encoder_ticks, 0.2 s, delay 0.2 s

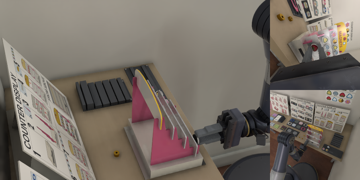R joints -15 69 120 7 -97 -89, 518 94 67, 99 13 -5, 5 1 100, 22. Torso joints 495. Base. Camera 827 705 788, -15 -75 -65, -98 18 3
1877,2833,3418,2131,948,1038,22,495,0,0,2048

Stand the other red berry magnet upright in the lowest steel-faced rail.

1882,2834,3410,2126,956,1037,18,495,0,0,2048
